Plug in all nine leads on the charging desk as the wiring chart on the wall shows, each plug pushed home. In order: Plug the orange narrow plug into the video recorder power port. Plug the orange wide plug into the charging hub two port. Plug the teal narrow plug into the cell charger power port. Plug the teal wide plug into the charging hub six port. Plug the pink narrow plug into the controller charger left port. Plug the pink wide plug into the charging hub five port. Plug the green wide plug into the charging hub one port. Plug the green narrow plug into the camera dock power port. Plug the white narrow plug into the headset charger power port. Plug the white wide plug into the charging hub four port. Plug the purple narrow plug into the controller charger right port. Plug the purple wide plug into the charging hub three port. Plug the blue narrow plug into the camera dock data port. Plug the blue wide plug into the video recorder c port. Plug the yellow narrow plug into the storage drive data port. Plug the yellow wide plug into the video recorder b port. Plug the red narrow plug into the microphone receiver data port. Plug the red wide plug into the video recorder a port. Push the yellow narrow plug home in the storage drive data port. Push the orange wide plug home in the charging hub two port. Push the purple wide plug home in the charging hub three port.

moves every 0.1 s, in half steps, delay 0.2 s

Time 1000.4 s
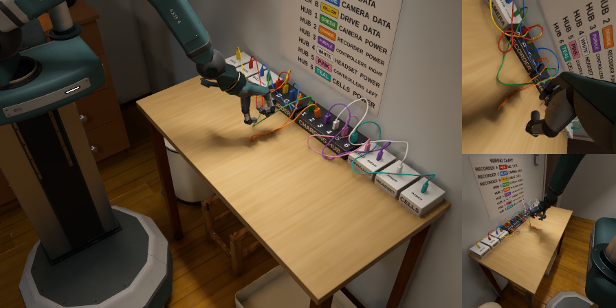C543 R512701500520593469584500554017t517524606i517569608m506543574e434575493

hold
R529474506
R560450515500498500500
R576442520
R577450524500498500500
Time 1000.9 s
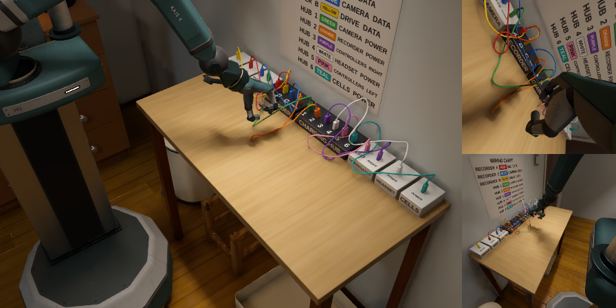C543 R518695502520593469584500554017t517524606i517569608m506543574e434574494

R579462533500496500500
R581476541500494500500
R574488546500494500500
R564496544500494498500
R550498535
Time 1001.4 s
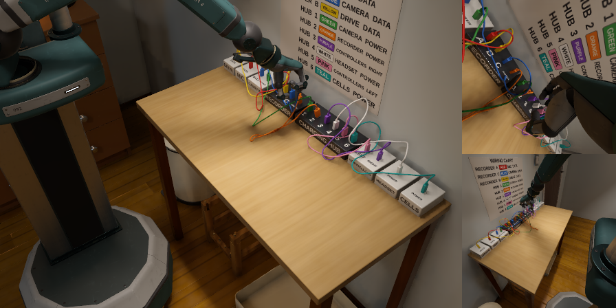C543 R539687511521593469582501557017t517524606i517569608m506543574e438582497

R534500523500498498500
R518500514
hold
hold
hold
